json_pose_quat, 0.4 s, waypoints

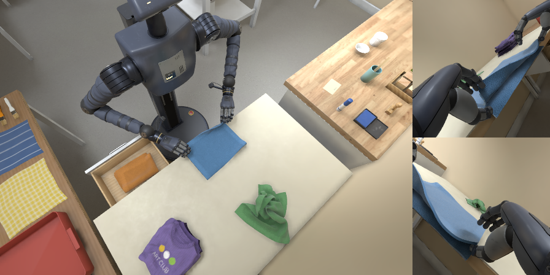R 358 -145 835, 60 29 -74, 67 32 67, 41, tips 15 19 124, 21 74 125, 4 75 125, -13 74 122, -28 77 109. L 343 134 835, 47 -47 -74, -52 53 -67, 40, tips 15 -19 124, 21 -73 125, 4 -76 125, -13 -75 122, -27 -77 109. Base. Camera 683 -291 1839, -29 26 -92, 63 77 2
{"right": {"position": [0.358, -0.145, 0.835], "rotation": [0.191, 0.496, 0.790, 0.306], "gripper": 0.041, "thumb": [0.015, 0.019, 0.124], "index": [0.021, 0.074, 0.125], "middle": [0.004, 0.075, 0.125], "ring": [-0.013, 0.074, 0.122], "little": [-0.028, 0.077, 0.109]}, "left": {"position": [0.343, 0.134, 0.835], "rotation": [0.136, -0.355, 0.864, -0.331], "gripper": 0.040, "thumb": [0.015, -0.019, 0.124], "index": [0.021, -0.073, 0.125], "middle": [0.004, -0.076, 0.125], "ring": [-0.013, -0.075, 0.122], "little": [-0.027, -0.077, 0.109]}, "base": [0.000, 0.000, 0.000]}

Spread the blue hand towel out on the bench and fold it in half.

{"right": {"position": [0.355, -0.157, 0.839], "rotation": [0.181, 0.471, 0.805, 0.312], "thumb": [0.015, 0.018, 0.125], "ring": [-0.013, 0.075, 0.122], "little": [-0.028, 0.076, 0.109]}, "left": {"position": [0.329, 0.139, 0.835], "rotation": [0.135, -0.357, 0.864, -0.328], "gripper": 0.039, "index": [0.021, -0.076, 0.126], "middle": [0.004, -0.074, 0.125], "ring": [-0.012, -0.074, 0.122]}, "base": [-0.001, 0.000, 0.000]}
